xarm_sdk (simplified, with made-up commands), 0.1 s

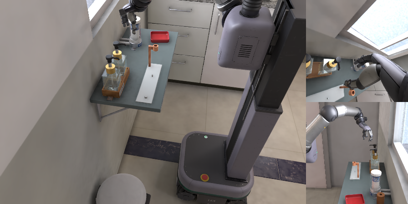R 482 61 254, 1 -4 -100, 66 -75 4, 50, tips 13 8 104, 20 70 106, 5 70 105, -8 34 56. Base. Camera 249 934 742, 11 -70 -70, -99 -17 1
arm.set_servo_cartesian([481.8, 61.1, 254.0, 177.9, 1.4, 41.3])
arm.set_gripper_position(525)
arm.move_thumb(13.0, 8.0, 104.4)
arm.move_index(20.2, 70.3, 105.7)
arm.move_middle(5.1, 70.5, 105.2)
arm.move_ring(-8.2, 33.9, 55.5)
base.move(0.0, 0.0, 0.0)

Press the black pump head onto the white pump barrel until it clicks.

finish()
